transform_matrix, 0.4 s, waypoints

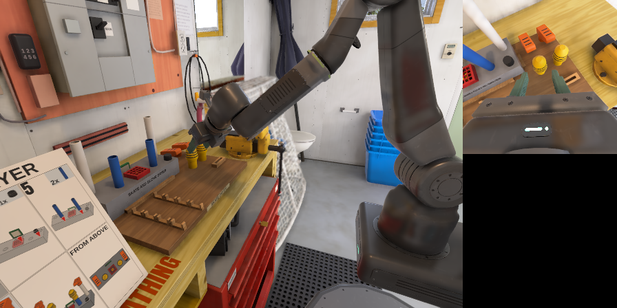R 628 46 104, 65 -29 -70, -41 -91 0, 49. Base. Camera 244 637 376, 39 -83 -39, -91 -41 -3
matrix: 0.643 -0.407 0.649 0.628 -0.285 -0.914 -0.290 0.046 0.710 0.001 -0.704 0.104; gripper: 0.049
base: 0.000 0.000 0.000

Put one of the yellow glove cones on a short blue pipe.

matrix: 0.643 -0.409 0.647 0.677 -0.287 -0.912 -0.292 0.026 0.710 0.002 -0.704 0.052
